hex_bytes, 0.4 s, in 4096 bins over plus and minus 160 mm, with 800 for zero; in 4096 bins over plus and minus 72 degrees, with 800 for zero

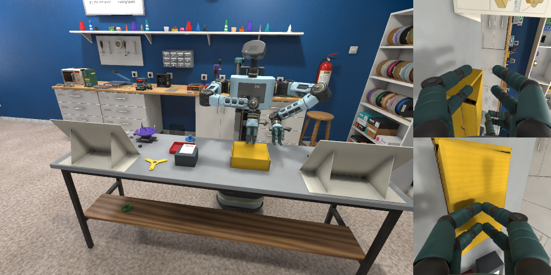R 269 505 1051, -6 90 -42, -13 -43 -89, 0, tips 19 -6 131, 19 6 131, -19 7 131, -19 -6 131. L 445 512 1080, -15 35 -93, -5 -94 -34, 29, tips 18 23 131, 19 -22 131, -19 -23 131, -19 23 131. Base. Camera 637, 1 42 91, 100 -2 0

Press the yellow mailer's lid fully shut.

80271590B800800800FEA8007F48018007F18028007F17FB8008147F8800800800800800800BCC800800800800800800800800800800800800800800800
